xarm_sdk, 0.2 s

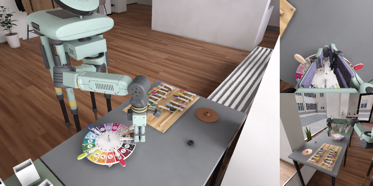R 767 -132 74, 0 0 -100, 73 -68 1, 17. Base. Camera 1204 -535 690, -61 57 -55, 68 73 -1
arm.set_servo_cartesian([766.6, -132.1, 74.5, 179.6, 0.0, 46.9])
arm.set_gripper_position(117)
base.move(0.0, 0.0, 0.0)

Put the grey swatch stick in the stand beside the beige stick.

arm.set_servo_cartesian([766.3, -131.7, 74.5, 179.7, 0.0, 46.8])
arm.set_gripper_position(84)
base.move(-0.1, 0.0, 0.0)
